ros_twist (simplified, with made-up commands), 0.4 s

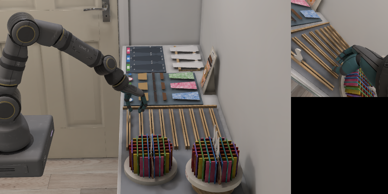R 491 143 934, -2 2 -100, 100 2 -2, 20, tips 12 23 104, 17 55 105, 3 55 105. Base. Camera 491 -1344 1811, 2 87 -49, 100 -3 0

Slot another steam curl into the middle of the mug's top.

twist: {linear: {x: -0.044, y: 0.161, z: -0.025}, angular: {x: -0.04, y: -0.02, z: -0.02}}
gripper: {position: 0.019}
thumb: {thumb_x: 0.000, thumb_y: 0.000, thumb_z: 0.000}
index: {index_x: 0.000, index_y: 0.000, index_z: 0.000}
middle: {middle_x: 0.000, middle_y: 0.000, middle_z: 0.000}
cmd_vel: {linear: {x: 0.000, y: 0.000}, angular: {z: 0.000}}
